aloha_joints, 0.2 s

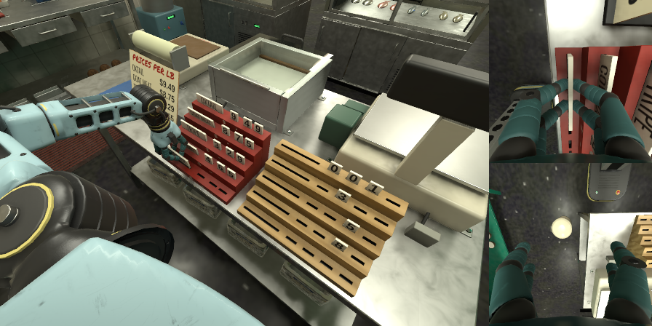R joints 10 118 2 105 -60 95 105, 375 -424 340, 0 0 -100, 0 100 0, 112, tips 19 -66 131, 19 66 131, -19 66 131, -19 -66 131. L joints 105 104 -122 103 -101 66 2, 352 541 57, 12 5 -99, 99 -1 12, 0, tips 19 8 130, 19 -9 131, -19 -9 131, -19 8 131. Torso joints 803. Base. Head 39 50. Camera 112 49 599, 50 40 -77, 63 -78 0
[1.826, 1.814, -2.131, 1.797, -1.760, 1.158, 0.032, 0.00, 0.019, 0.008, 0.130, 0.019, -0.009, 0.131, -0.019, -0.009, 0.131, -0.019, 0.008, 0.131, 0.175, 2.054, 0.040, 1.840, -1.048, 1.651, 1.829, 1.00, 0.019, -0.066, 0.131, 0.019, 0.066, 0.131, -0.019, 0.066, 0.131, -0.019, -0.066, 0.131, 0.803, 0.000, 0.000, 0.000, 0.680, 0.874]

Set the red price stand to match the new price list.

[1.821, 1.807, -2.149, 1.776, -1.730, 1.126, 0.012, 0.00, 0.019, -0.004, 0.125, 0.019, 0.010, 0.121, -0.019, 0.010, 0.121, -0.019, -0.010, 0.121, 0.174, 2.054, 0.041, 1.840, -1.048, 1.651, 1.829, 1.00, 0.019, -0.066, 0.131, 0.019, 0.066, 0.131, -0.019, 0.066, 0.131, -0.019, -0.066, 0.131, 0.803, 0.000, 0.000, 0.000, 0.679, 0.874]
